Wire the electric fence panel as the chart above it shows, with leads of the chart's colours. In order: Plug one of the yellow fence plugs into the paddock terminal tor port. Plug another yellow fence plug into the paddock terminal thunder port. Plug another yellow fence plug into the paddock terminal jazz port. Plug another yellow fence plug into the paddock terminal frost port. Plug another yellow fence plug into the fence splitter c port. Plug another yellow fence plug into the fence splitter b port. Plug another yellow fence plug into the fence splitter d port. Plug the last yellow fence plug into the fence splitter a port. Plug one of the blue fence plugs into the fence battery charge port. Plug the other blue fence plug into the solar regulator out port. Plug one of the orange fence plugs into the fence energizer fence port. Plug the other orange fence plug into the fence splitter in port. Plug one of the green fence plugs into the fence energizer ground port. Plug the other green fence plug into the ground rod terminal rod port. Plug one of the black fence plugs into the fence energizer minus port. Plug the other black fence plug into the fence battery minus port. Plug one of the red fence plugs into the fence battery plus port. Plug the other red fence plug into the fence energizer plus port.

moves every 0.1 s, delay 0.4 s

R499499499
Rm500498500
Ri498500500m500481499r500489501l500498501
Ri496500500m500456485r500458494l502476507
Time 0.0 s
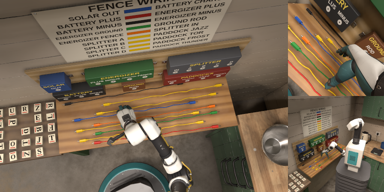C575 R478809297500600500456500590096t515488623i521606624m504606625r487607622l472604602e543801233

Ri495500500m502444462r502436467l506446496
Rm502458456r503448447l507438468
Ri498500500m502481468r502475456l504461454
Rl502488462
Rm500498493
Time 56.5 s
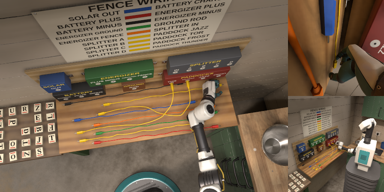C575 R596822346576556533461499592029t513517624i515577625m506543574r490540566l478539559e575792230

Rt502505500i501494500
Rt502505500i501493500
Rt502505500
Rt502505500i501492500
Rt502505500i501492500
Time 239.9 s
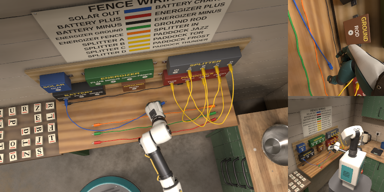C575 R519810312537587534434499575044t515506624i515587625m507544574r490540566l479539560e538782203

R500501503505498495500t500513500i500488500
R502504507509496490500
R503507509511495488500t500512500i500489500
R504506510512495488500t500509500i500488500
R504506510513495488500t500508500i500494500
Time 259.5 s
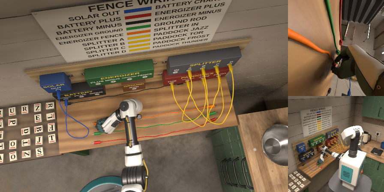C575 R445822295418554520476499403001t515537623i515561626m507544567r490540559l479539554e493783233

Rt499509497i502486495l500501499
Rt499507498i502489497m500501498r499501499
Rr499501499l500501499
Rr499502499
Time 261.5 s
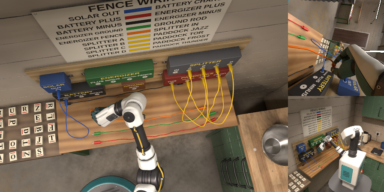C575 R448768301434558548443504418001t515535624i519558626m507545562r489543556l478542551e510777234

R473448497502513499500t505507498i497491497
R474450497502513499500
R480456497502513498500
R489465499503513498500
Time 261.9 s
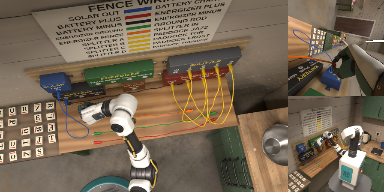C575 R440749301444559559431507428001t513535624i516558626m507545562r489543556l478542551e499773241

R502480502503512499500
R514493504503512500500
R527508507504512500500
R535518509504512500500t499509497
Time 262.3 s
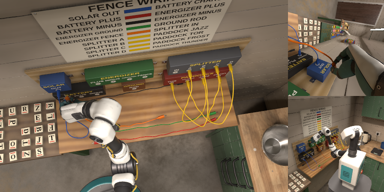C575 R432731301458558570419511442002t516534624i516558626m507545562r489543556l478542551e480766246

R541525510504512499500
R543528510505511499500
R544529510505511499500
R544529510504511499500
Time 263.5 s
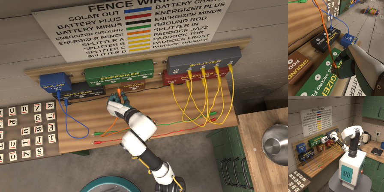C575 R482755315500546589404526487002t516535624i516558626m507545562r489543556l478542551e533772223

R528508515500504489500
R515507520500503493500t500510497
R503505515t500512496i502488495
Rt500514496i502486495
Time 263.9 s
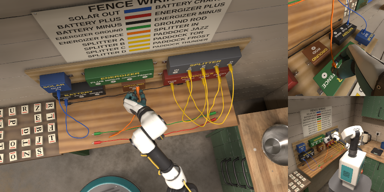C575 R501761320517543589411546495002t516535624i516558626m507545562r489543556l478542551e541767219

R499498499t500512497i502488496
Rt500509497i501491497
Rt500508497
hold
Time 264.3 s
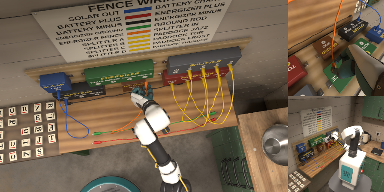C575 R504763326520542588413550497002t516535624i516558626m507545562r489543556l478542551e534771223

hold
hold
hold
hold
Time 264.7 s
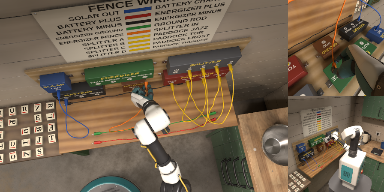C575 R504763325521542588413549497002t515535624i516558626m507545562r489543556l478542551e534771223

R500498502493498498500
R499497505487496498500
R497496504490496499500t500510497i502490497
Rt500509497i502491497
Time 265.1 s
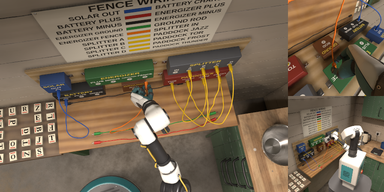C575 R504763326521542588413549497002t515535624i516558626m507545562r489543556l478542551e534771223

hold
hold
hold
hold
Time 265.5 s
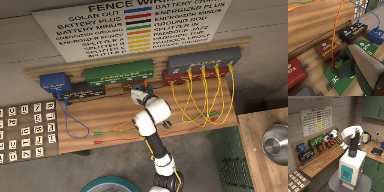C575 R503763327518552583415550486002t515535624i516558626m507545562r489543556l478542551e527769230

hold
hold
R500498500
R500498501
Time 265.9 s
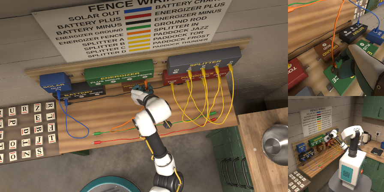C575 R504763327518552583415550487002t515535624i516558626m507545562r489543556l478542551e527769230

R499498502
R498498503
R497498503
R497498503
R498498503
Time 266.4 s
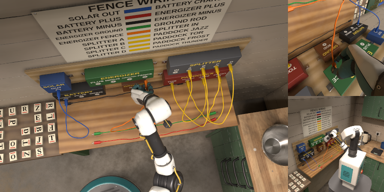C575 R504763327518552583415550487002t515535624i516558626m507545562r489543556l478542551e526769231

R499498503
R499498503i501490497
Rt500511497i501487496
Rt501513496i502486495
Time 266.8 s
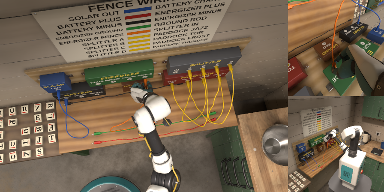C575 R503763329518552583415550487002t516535624i516558626m507545562r489543556l478542551e523770232

Rt501515495i503484494
Rt501517494i503482493
Rt501519493i503480492
hold
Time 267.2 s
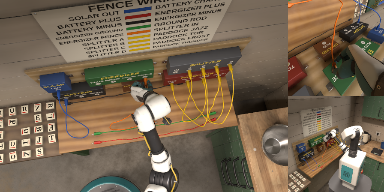C575 R503763330518552583415550487001t516535624i516558626m507545562r489543556l478542551e522769233

hold
Rt500513496i498486495
Rt500508498i496491497
Rt501510497i498489496
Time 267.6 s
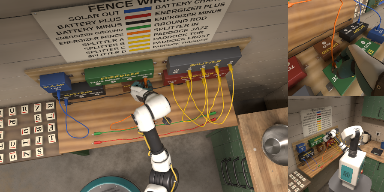C575 R503763330518552583415550487001t516535624i519558626m507545562r489543556l478542551e522769233

Rt501512496i501486495
Rt502514495i503484494
Rt502516494i503483493
R499498502t503526489i505473488m500500501r500500501l501499501
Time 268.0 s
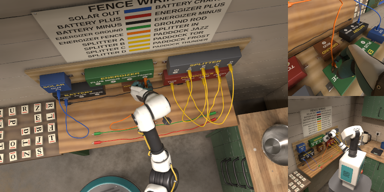C575 R503763330518552583415550487001t516535624i516558626m507545562r489543556l478542551e522770233

R498498506t504534483i507466481
R498498509t503535482i507465480
R498498510r500500499
R498499510i507464480l500501499
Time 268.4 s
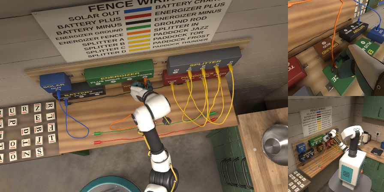C575 R503763330518552583415550487001t516535624i516558626m507545562r489543556l478542551e522770233

R498499509m500500499
R498499509
R498499509t503533483i507463479
hold
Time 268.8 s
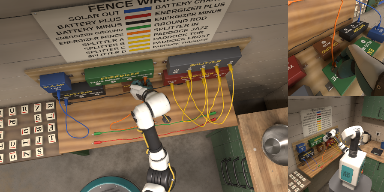C575 R503763332518553583415550486000t517537623i516558626m507545563r490543556l478541552e519769236

hold
R499499505t501527488i505469484
R499499501t500520492i504475489
R499499499t500516494i503480492
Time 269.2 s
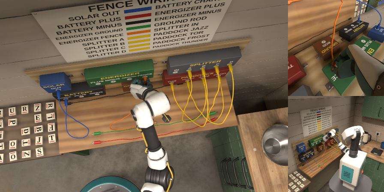C575 R503763332518553583415550486000t518537623i517558626m507545562r490543556l478542551e518769236

R499499499t499513495i502483493
R499499498t499512496i501485494
R499499497t499510497i500487495
Rt500510497i501489496
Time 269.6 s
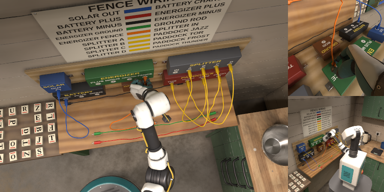C575 R503763332518553583415550486000t517536624i517557626m507545562r490543556l478542551e520769235

Rt501506498i501493498
Rt501504499i501496499m500500502r500500502l501499502
Rm500499504r500499503
Rt501505499r500499503l501499503
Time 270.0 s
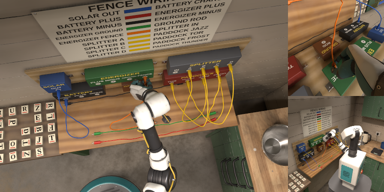C575 R503763332518552583415550487002t516534624i516557626m507545562r490543556l478542551e521769234

Rm499500503r500499502
R500498498
hold
Rt500503499i500497499
R499498499t500499500i500499500m501500499
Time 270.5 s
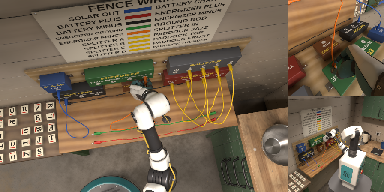C575 R503763332518552583415550487002t516534624i516558626m506544567r490542559l479541554e521769234

R499498500t500497500i500502500
R499498501t500496500i500504500
Rt500492500i499510499m500500502r500500501l500499501
R499498499t500496500m499501503r500500502
R498496492500501500500t499499500i499504499m499501504r500500503l500500502
R496492481i499499500m500500502r500500503l500500502
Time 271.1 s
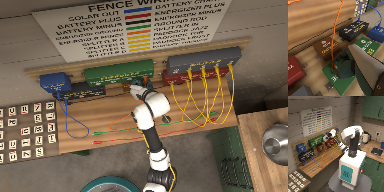C575 R503763332518552583415550487005t516532624i516560626m507544566r490542559l479541554e520769234

R496499476502504501500i500498500m500500502
R498514479503509504500i500498500m500500502r500500502l500500502
R499529484504513506500r500500502
R500535487504514507500m500500502
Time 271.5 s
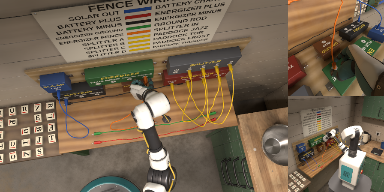C575 R502762329519552583414550487013t515528624i515567625m506545570r490542562l478540556e523770233

R500536487505515507500r500499501l501500501
R500536486505515507500m500500502r500499501
R501534483505516507500
R503529480505516507500m500499501r500499501l500499501
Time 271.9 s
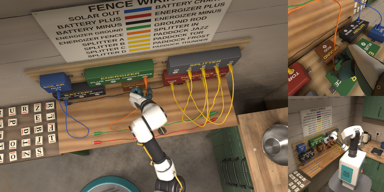C575 R503772322528550582410544504012t515528624i515566625m506545572r490542564l478540558e531776220

R504523476505516507500m500499501
R505518472505516507500
R506515469505516507500
R506514468505516507500
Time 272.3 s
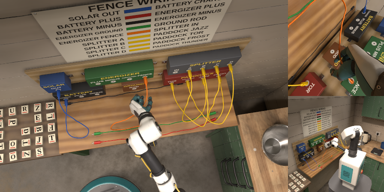C575 R505787315542548577410533528012t515528624i515566625m506544573r490540566l479540559e533784206

R506516469505516507500
R505519473505516507500
R504523480505516507500
R502527489505516507500
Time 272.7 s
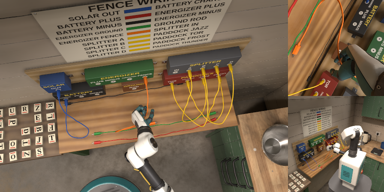C575 R508793304552548571415523547012t515528624i515566625m507544574r490540566l478539559e536787191

R500529500505516506500
R497529511505516506500
R496523513504513505500
R497511508
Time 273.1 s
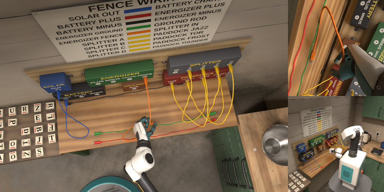C575 R511804293563550559428508569012t515528624i515566625m507544574r490540566l478539559e528795179

Rl501500501
hold
hold
hold
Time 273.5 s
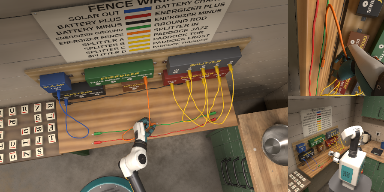C575 R511813296569552550441500581012t515528624i515566625m507544574r490540566l478539559e513802179

hold
hold
hold
R499499500
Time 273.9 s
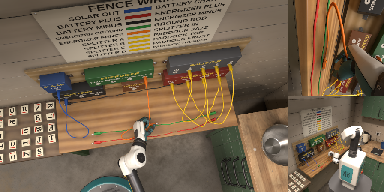C575 R511813297569552551441500581012t515528624i515566625m507544574r490540566l479539560e513802179

R498499501
hold
R499499500
hold
R499496500500499500500t500494500i500506500
R498484500497494498500
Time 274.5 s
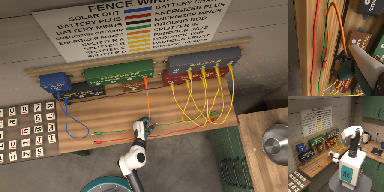C575 R510814297569552551441500581012t515528624i515566625m507544574r490540566l479539560e512802180

R497470501493489495500i500505500
R495463503491486494500
R494461506491485494500
R493460511492485494500
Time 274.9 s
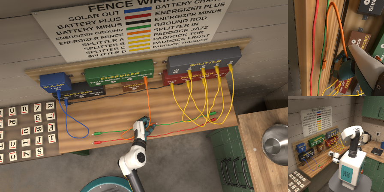C575 R510811297568552552438502579018t515524624i515570625m507544574r490540566l479539560e515801180

R492459515493485494500
R491458518494485495500
R491456520494485496500
R491455521496486496500
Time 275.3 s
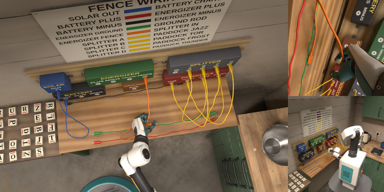C575 R508796300561553559424517563020t515522624i515571625m507544574r490540566l479539560e526794191

R492453520497488497500
R493452518499490498500
R494449515500492500500
R495448512502495501500
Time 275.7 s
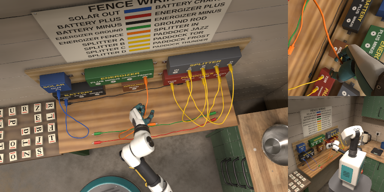C575 R505778308551554567414527544020t515522624i515571625m507544574r490540566l479539560e531785208

R496451509503497502500
R497468505
hold
hold
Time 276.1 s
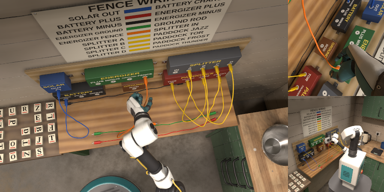C575 R502758315543553573410528533020t515522624i515571625m507544574r490540566l479539560e529776222

hold
hold
hold
hold
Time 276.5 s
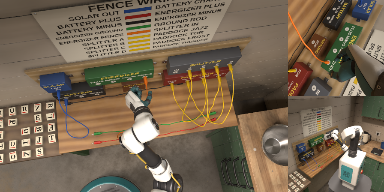C575 R502750317542553574409526533020t515522624i515571625m507544574r490540566l479539560e527773227

R498498499
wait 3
R512492491498507498500t500505500i500496500
R526488483497515496500
R533488480496519495500t500505500i500495500
R532494481496519495500t500502500i500498500l500500499
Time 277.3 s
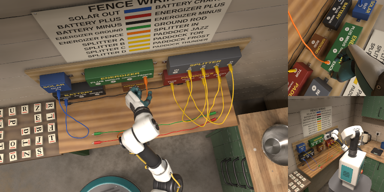C575 R502750317542553574409526533020t515522624i515571625m507544574r490540566l479539560e527773227

R528505484498518496500t501506499i501494499m500500498r500501498l500500498
R525518486499518497500t500501500i500498500m499500500r500501500l500500499
R522531488500517498500t500505499i500494499m500500498r500501498l500500499
R520539489501516499500t499498501i499501501m500500501r500500501l500500501
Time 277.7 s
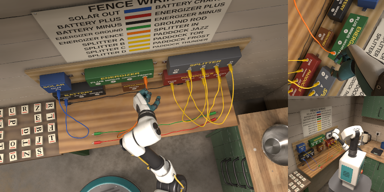C575 R515747309561553559421533551013t515528624i515567625m507544574r490540566l479539560e531770227

R518546491503515500500
R515550492504514501500m500500502
R509552492505512502500i500501500
R503551492506509503500
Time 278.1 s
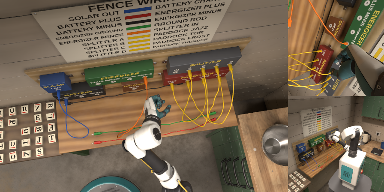C575 R526759304575551543437535569007t515531624i516563625m506544572r490541565l479539559e537772217

R496551492508504506500
R490550492509500507500
R483549492510497508500
R478547493511495509500
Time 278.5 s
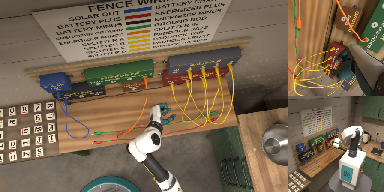C575 R531784300579551533449526582011t515528625i515565626m506543574r490540566l479539560e538781204

R475543494511494508500
R473537495510496506500
R469527497507501502500
R467514500504505498500
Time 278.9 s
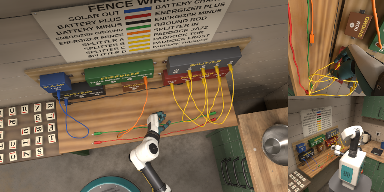C575 R525802298572555542444510583011t515528625i515565626m506543574r490540566l479539560e534790188

R477504502
R490500501500502499500
hold
R501499500
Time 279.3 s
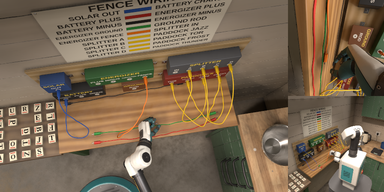C575 R513814296570553547444499583011t515528625i515565626m506543574r490540566l479539560e514802180

hold
hold
R498504500
R498510500
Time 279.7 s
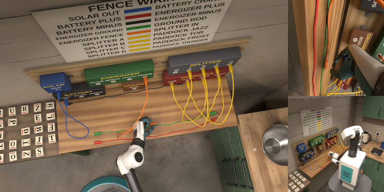C575 R511815296572552546446500584011t515528625i515565626m506543574r490540566l479539560e510803180

R499513499
R500511500
R499507505
R498502510
